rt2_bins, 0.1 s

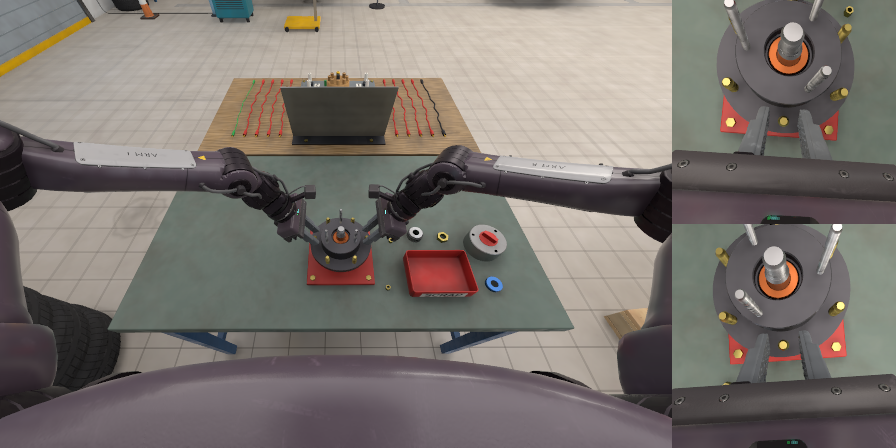R 482 -88 121, -1 50 -87, 100 0 0, 30. L 481 59 121, 0 -49 -87, -100 -1 1, 30. Base. Head 0 55. Camera 129 -1 684, 57 0 -82, 0 -100 0

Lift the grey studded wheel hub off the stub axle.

0 128 128 123 128 128 128 184 128 128 124 128 128 128 185 128 128 128 128 128
